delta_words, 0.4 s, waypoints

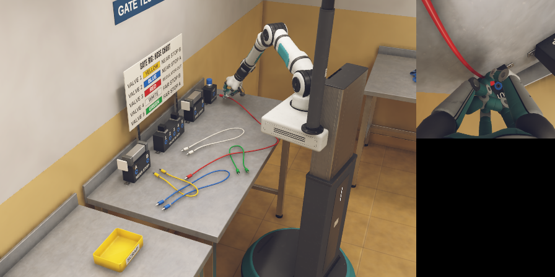R 95 1230 2534, -49 84 21, -77 -54 34, 15, tips 0 20 112, 11 -2 144, -15 -15 87, 2 -4 130, -9 -2 144. Base. Camera 2131, 0 52 86, 100 0 0

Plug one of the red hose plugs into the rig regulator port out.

R left 7 down 2 away 3 tipaway 0 open 14t500508488i485501491m503499506r509490484l514501491 B500500500
